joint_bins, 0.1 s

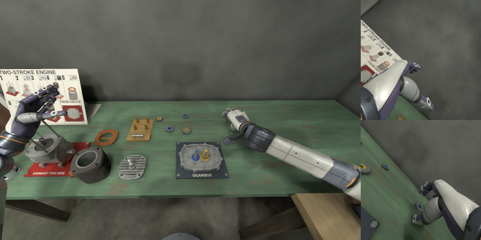R joints 41 61 -58 121 4 -51 61, 588 -243 84, 52 -6 -85, 84 23 50, 65, tips 15 7 124, 24 87 125, 6 87 125, -10 40 66, -22 39 60. L joints -13 35 37 120 103 -28 30, 486 399 300, 61 -78 11, -73 -61 -31, 96, tips 15 12 123, 21 -106 124, 4 -106 125, -13 -107 122, -28 -104 102. Torso joints 600. Base. Camera 131 -1 555, 71 -1 -70, -1 -100 0

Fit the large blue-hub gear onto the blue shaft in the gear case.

132 127 128 112 135 141 121 173 128 128 128 128 128 128 128 128 128 128 128 128 128 128 128 128 128 128 128 128 128 128 255 128 128 128 128 128 128 128 128 128 128 128 128 128 128 128 128 128 128 128
